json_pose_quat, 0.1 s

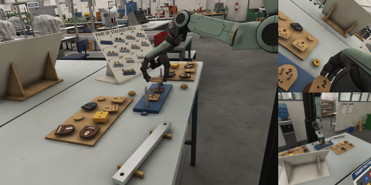R 381 -228 78, 0 0 -100, 96 -26 0, 54, tips 20 19 149, 31 92 150, 8 92 150, -13 52 67. Base. Camera 370 649 368, 10 -92 -38, -99 -7 -7
{"arm": {"position": [0.381, -0.228, 0.078], "rotation": [0.001, 0.795, 0.607, 0.002], "gripper": 0.054, "thumb": [0.020, 0.019, 0.149], "index": [0.031, 0.092, 0.150], "middle": [0.008, 0.092, 0.150], "ring": [-0.013, 0.052, 0.067]}, "base": [0.000, 0.000, 0.000]}

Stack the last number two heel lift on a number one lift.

{"arm": {"position": [0.380, -0.227, 0.074], "rotation": [0.001, 0.792, 0.610, 0.002], "gripper": 0.039, "thumb": [0.020, 0.035, 0.147], "index": [0.030, 0.083, 0.149], "middle": [0.008, 0.084, 0.148], "ring": [-0.013, 0.051, 0.068]}}
